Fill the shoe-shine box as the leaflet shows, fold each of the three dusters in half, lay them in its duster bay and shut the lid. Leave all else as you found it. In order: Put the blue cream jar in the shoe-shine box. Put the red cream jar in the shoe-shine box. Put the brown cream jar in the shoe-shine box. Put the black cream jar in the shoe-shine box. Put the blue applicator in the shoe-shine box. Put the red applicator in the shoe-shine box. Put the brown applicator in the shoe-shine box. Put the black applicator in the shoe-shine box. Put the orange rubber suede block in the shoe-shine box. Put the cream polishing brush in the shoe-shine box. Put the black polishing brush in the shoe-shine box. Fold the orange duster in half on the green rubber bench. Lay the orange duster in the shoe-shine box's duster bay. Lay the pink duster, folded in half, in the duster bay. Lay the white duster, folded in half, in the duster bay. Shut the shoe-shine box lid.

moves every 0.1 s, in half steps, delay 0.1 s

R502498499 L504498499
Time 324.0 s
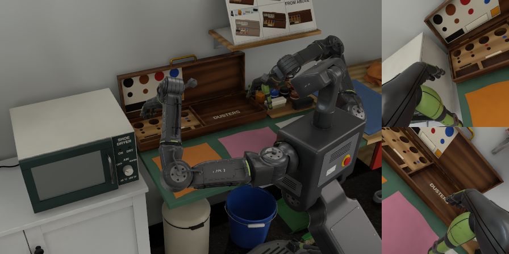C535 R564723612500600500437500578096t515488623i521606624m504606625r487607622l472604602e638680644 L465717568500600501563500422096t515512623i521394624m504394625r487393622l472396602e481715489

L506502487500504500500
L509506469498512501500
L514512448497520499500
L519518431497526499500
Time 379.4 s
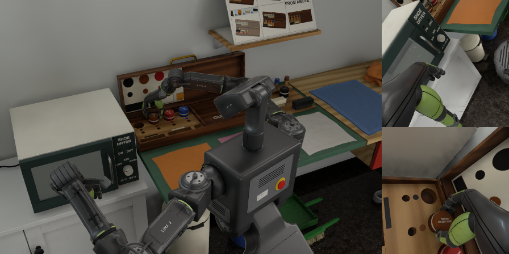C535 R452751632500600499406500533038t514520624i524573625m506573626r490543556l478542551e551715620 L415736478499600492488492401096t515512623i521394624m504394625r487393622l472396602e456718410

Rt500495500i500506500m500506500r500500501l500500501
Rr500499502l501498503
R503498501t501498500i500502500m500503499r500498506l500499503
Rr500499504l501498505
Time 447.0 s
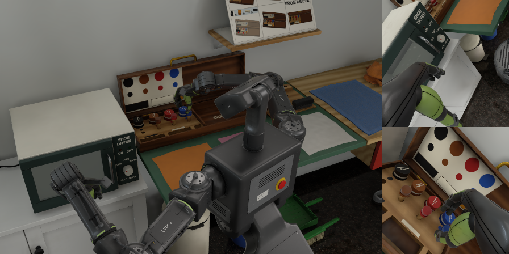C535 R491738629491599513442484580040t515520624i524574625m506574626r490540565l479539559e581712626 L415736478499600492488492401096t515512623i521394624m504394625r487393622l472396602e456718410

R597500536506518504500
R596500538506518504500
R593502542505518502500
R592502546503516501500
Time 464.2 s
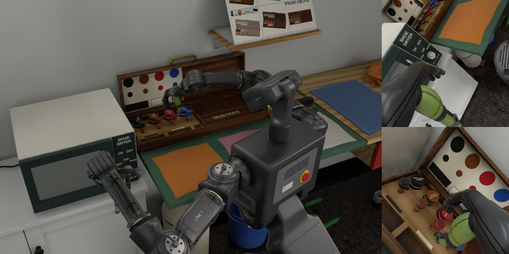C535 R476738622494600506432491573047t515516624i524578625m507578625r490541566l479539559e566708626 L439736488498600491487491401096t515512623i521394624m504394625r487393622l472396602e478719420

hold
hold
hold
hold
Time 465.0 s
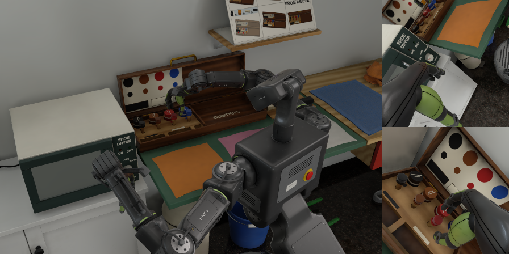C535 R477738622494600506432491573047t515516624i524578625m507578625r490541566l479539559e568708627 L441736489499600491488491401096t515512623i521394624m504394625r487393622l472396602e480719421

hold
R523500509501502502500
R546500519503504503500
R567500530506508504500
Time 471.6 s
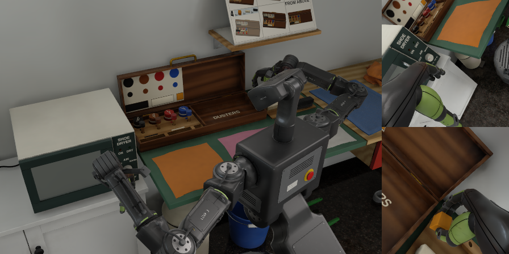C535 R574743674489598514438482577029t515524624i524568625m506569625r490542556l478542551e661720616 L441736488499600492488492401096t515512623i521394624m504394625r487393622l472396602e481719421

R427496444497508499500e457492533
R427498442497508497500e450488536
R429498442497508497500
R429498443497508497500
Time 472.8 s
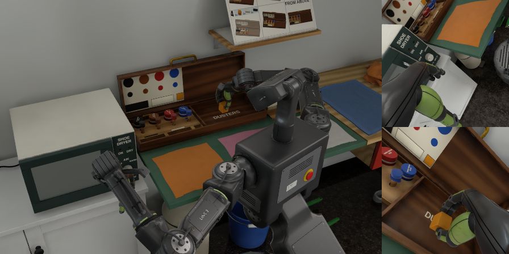C535 R528742637495600509453490588029t515524624i524568625m506569625r490542556l478542551e616713637 L441736488499600492488492401096t515512623i521394624m504394625r487393622l472396602e480719421

R424502452492506497500
R427500453492508497500
R427500453492508497500
R437504458493506498500e423476478
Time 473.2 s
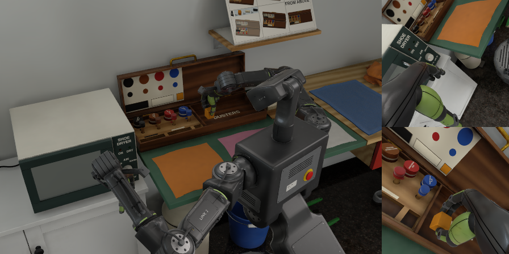C535 R510742625499600502458498591029t515524624i524568625m506569625r490542556l478542551e589709635 L440736489499600492488491401096t515512623i521394624m504394625r487393622l472396602e480719421

R454512470496504500500e450472481
R475518484
R488524492
R495524498
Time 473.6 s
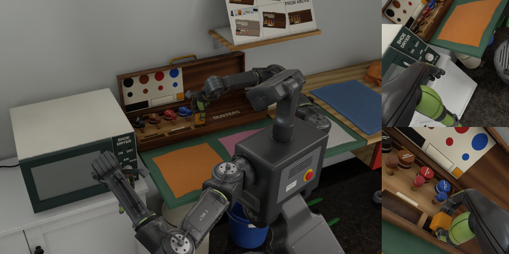C535 R502745621500600500460500592029t515524624i524568625m506569625r490542556l478542551e582706632 L440737488499600492488492401096t515512623i521394624m504394625r487393622l472396602e480719421

R498518501
R500508500500500500500
hold
hold
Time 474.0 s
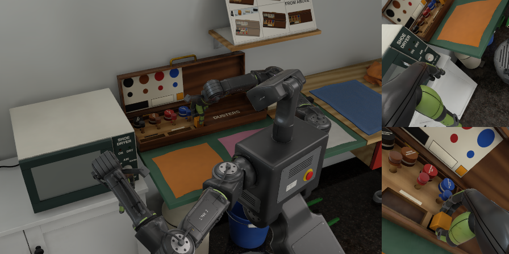C535 R502749620500600500460500592029t515524624i524568625m506569625r490542556l478542551e580708632 L441736489499600492488492401096t515512623i521394624m504394625r487393622l472396602e480719421

R503500501
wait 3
R504498500
hold
hold
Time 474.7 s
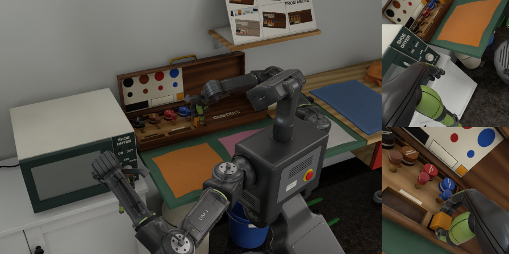C535 R502749620500600500460500592029t515524624i524568625m506569625r490542556l478542551e581708632 L441736489499600492488492401096t515512623i521394624m504394625r487393622l472396602e480719421

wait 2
R500500500
R498504501
R500506500
R502504499
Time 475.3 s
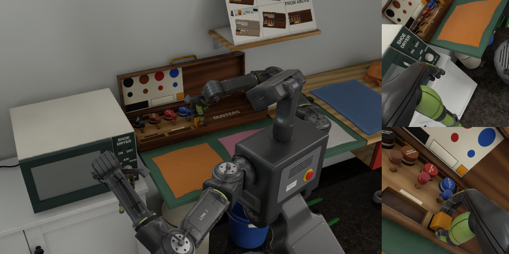C535 R502750620500600500460500592029t515524624i524568625m506569625r490542556l478542551e580709632 L441736489499600492488492401096t515512623i521394624m504394625r487393622l472396602e480719421

R503504501
R503504501
R503504501
R501504502
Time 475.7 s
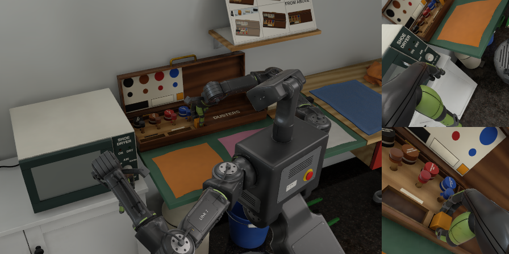C535 R502751620500600500460500592029t515524624i524568625m506569625r490542556l478542551e580709632 L441736489499600492488492401096t515512623i521394624m504394625r487393622l472396602e480719421

R501504502
R502504499
R502502499
R503498501i499494499m501495499r500501500
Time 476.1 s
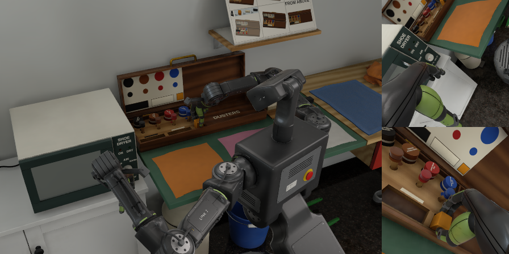C535 R502752620500600500460500592029t515525624i524568625m506569625r490542556l478542551e580710632 L441736489499600492488492401096t515512623i521394624m504394625r487393622l472396602e480719421

hold
hold
hold
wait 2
R502498499t500507499i499496499m499496499
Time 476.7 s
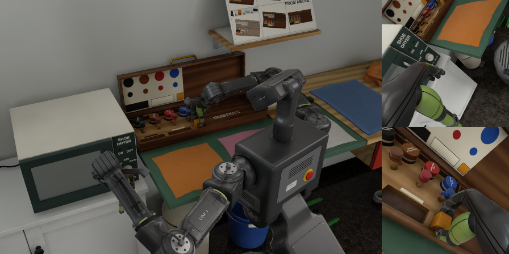C535 R502752620500600500460500592029t515524624i524568625m507569625r490543556l478542551e580710632 L441736489499600492488492401096t515512623i521394624m504394625r487393622l472396602e480719421

R502496499t500503500i500498500m500499500
Rt500499500i500501500m500501500
R502496499t500497500i500503500m501503500
R502496499t500496500i500504500m500504500
hold
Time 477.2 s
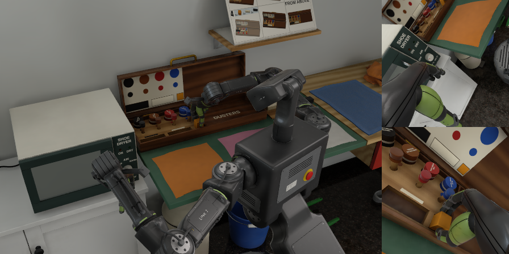C535 R502751620500600500460500592034t514522624i524570625m507571626r490543556l478542551e580709632 L441736489499600492488492401096t515512623i521394624m504394625r487393622l472396602e480719421

Ri500503500m500503500r500499502l500499501
R501498502m500501500r500497503l501497503
Rm499501500r500498506l501498505
Rr500499504
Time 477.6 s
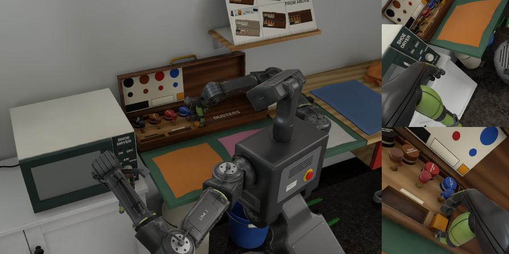C535 R502751620500600500460500592039t514520624i524574625m507574626r490541558l478539553e580709632 L441736489499600492488492401096t515512623i521394624m504394625r487393622l472396602e480719421

R503498501t501495500i500505500m499505500r500500503l500500502
R504488500r500500502l500500502
R509478501r500500502
R522474507t500498500r500500502
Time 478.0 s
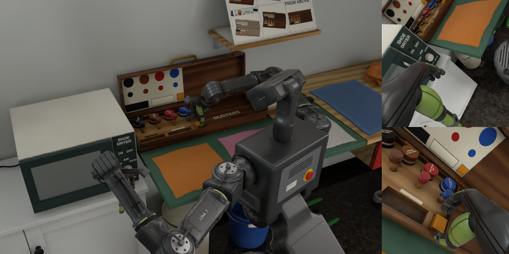C535 R502750620500600500460500592048t515516624i524578625m506579626r490540563l478539557e580709632 L441736489499600492488492401096t515512623i521394624m504394625r487393622l472396602e480719421

R539476517r500500502l501500502
R558480529r500500502
R572488539l500500502
R578492543l500500501
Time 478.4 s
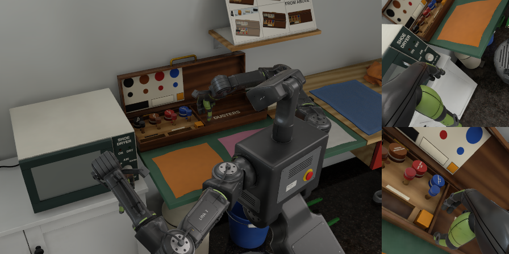C535 R511745624500600500460500592050t515515624i524579625m506579626r490540565l479539559e588707634 L441736489499600492488492401096t515512623i521394624m504394625r487393622l472396602e480719421

R579494545
R578496543
R578498543
R578500543
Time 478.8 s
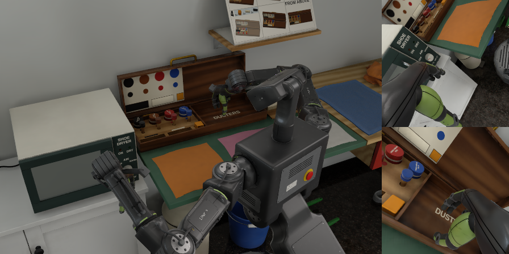C535 R530744635500600500460499592050t515515624i524579625m506579626r490540566l479539559e612709636 L441736489499600492488492401096t515512623i521394624m504394625r487393622l472396602e480719421

R578502543
R578502543
R580502542
R578500543
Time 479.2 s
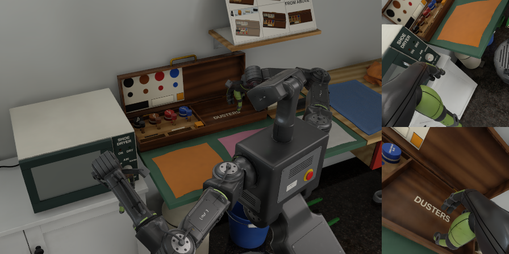C535 R547745643500600500460500592050t515515624i524579625m506579626r490540566l479539559e631712633 L441736488499600492488492401096t515512623i521394624m504394625r487393622l472396602e481719421

R578500543
R579502545
R579502545
R578502543
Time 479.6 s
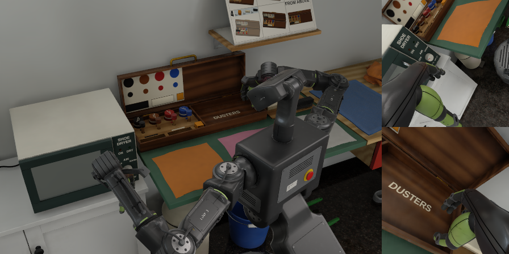C535 R562745651500600500460500592050t515515624i524579625m506579626r490540566l479539559e644715628 L441736488499600492488492401096t515512623i521394624m504394625r487393622l472396602e481719421

R578502543498498501500
R578502543
R578502543
R578502543
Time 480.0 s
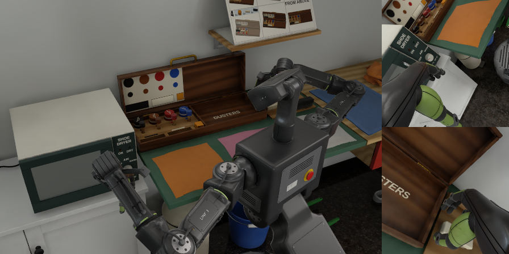C535 R581746661499600500459500591050t515515624i524579625m506579626r490540566l479539559e661718616 L441736488499600492488492401096t515512623i521394624m504394625r487393622l472396602e481719421

R576502542
R565506537
R551512528
R531520518
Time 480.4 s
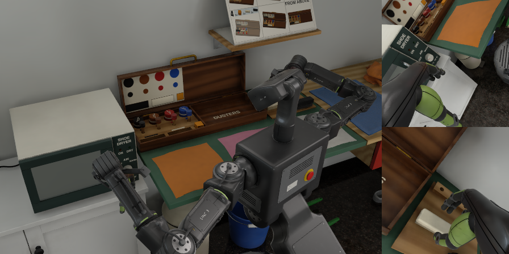C535 R594747668499600500459500591050t515515624i524579625m506579626r490540566l479539559e667719610 L441736488499600492488492401096t515512623i521394624m504394625r487393622l472396602e480719421

R514526508
R506528504
R503526503
R503520503
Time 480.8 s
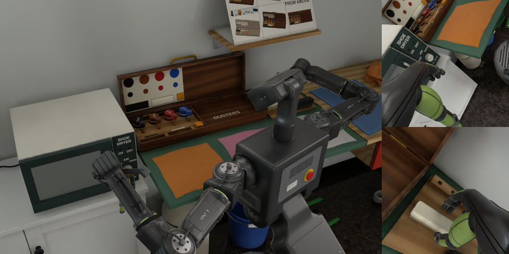C535 R597752670499600500459500591050t515515624i524579625m506579626r490540566l479539559e669720607 L441736488499600492488492401096t515512623i521394624m504394625r487393622l472396602e480719421

R503514503
R501508502
hold
hold
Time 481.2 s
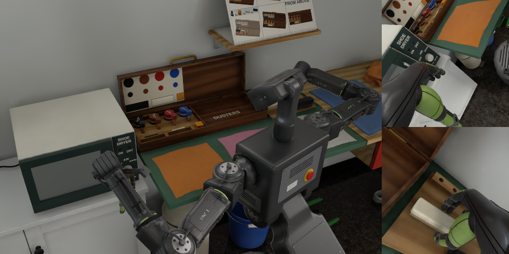C535 R598755670499600500459500591050t515515624i524579625m506579626r490540566l479539559e670720606 L441736488499600492488492401096t515512623i521394624m504394625r487393622l472396602e480719421

hold
hold
hold
R494500502
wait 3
